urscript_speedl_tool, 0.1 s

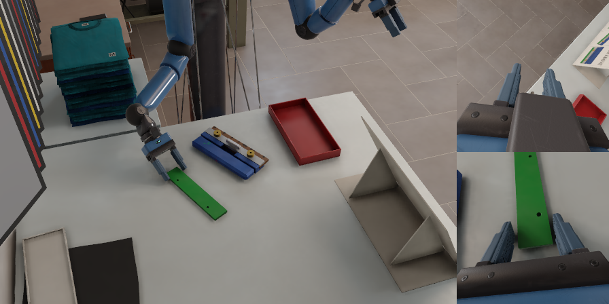R -176 1167 1086, 55 57 -61, -74 0 -67, 60. L 549 833 1403, 55 71 -44, -63 0 -77, 37. Camera 1186, 0 70 71, 100 0 0

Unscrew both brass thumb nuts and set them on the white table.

speedl(in_tool([0.039, 0.000, -0.026, 0.00, 0.00, 0.00]), a=5) # right
rq_move(92) # right
speedl(in_tool([-0.016, 0.033, 0.003, -0.12, 0.00, 0.12]), a=5) # left
rq_move(154) # left
